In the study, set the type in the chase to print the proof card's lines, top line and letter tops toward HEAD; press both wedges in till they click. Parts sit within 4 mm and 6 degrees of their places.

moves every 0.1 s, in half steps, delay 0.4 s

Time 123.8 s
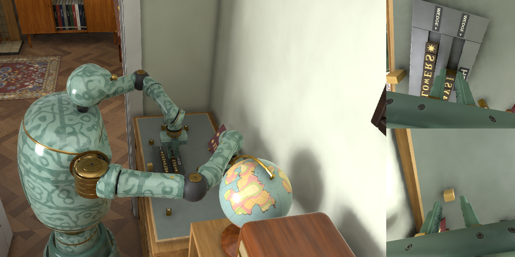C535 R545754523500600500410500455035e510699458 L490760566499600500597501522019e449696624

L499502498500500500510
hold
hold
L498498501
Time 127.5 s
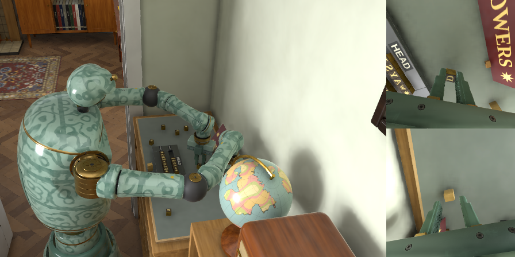C535 R545754523500600500410500455035e510699458 L519755555500600500595500469019e462698602

L414504543500454504500
L446508527499472503500
L475506512501486502500
L490502503
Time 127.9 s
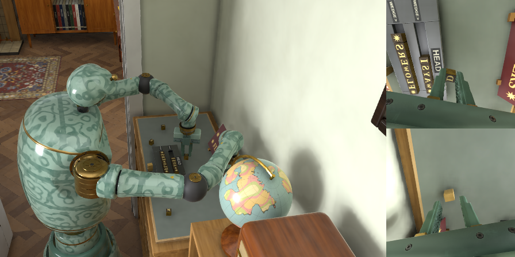C535 R545754523500600500411500455035e510699458 L499751565501600500600499504019e450692622

hold
hold
L500510500
L499520498
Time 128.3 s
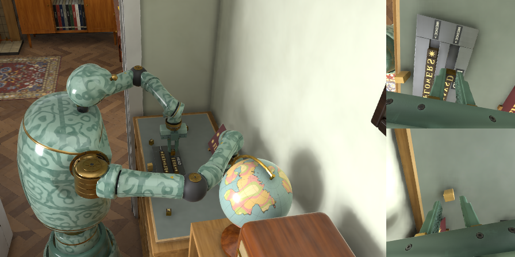C535 R545754523500600500410500455035e510699458 L489752570500600500597500522019e446691627

L499524498
L499522498
L499518498
L499516498
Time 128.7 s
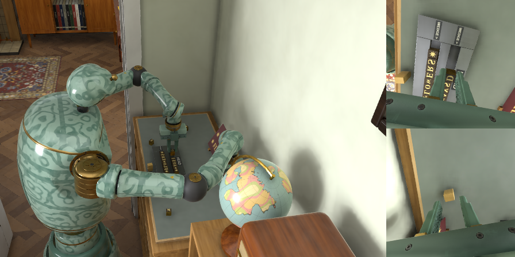C535 R545754523500600500410500455035e510699458 L489754570500600500597500522019e446692627

L498512497
L500506496
L500502496
hold
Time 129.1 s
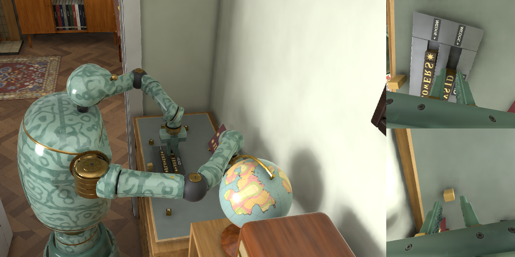C535 R545754523500600500410500455035e510699458 L489759570500600500597500522019e446695626

hold
L500498500
hold
hold
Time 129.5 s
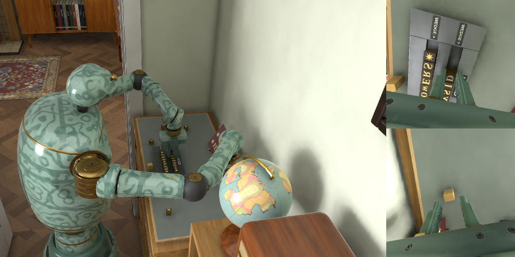C535 R545754523500600500410500455035e510699458 L490760569500600500597500522019e446696626

hold
L497500499500500500510
hold
hold
L500498500
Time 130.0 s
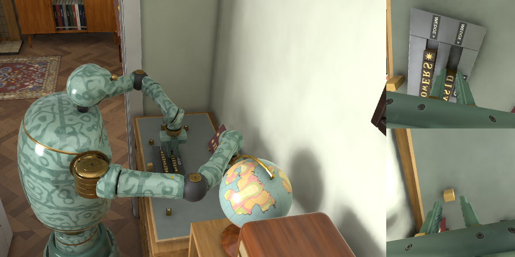C535 R545754523500600500410500455035e510699458 L490760569500600500597500522019e446696626

hold
L500484500
L497468499
L491466508499494498500
L481474518500486500506
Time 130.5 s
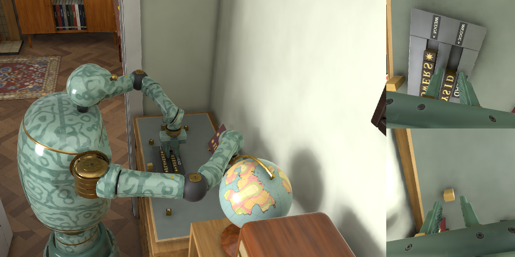C535 R545754523500600500410500455035e510699458 L490760569500600500597500522029e446696626

L465484539500472500500
L446492559500458500500
L429498576500446500500
L419500587501440502500
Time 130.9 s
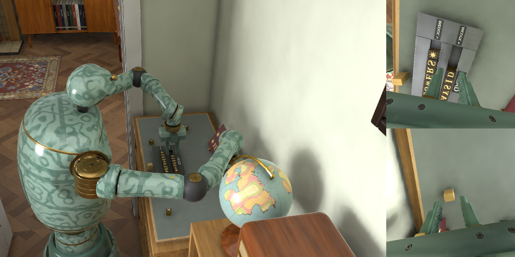C535 R545754523500600500410500455035e510699458 L488754571500600500596500527035e444692628

L422502585499440503500
L430508575499446503500
L447510556501458502500
L464510537501472502500
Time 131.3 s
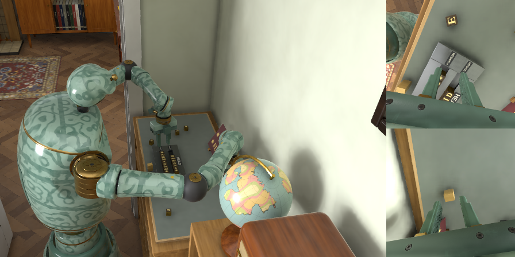C535 R545754523500600500411500455035e510699458 L474753586501600500581499559035e427689640

L482506517501486502500
L494504506
hold
hold
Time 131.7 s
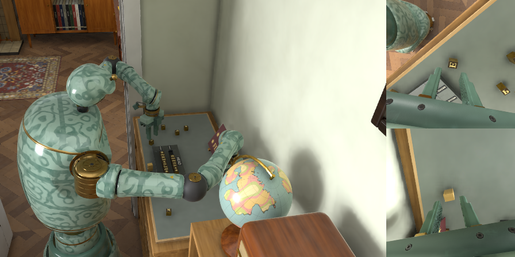C535 R545754523500600500410500455035e510699458 L463755598500600499558500581035e410689647

L498510501
L498522501
L498528501
L499528498
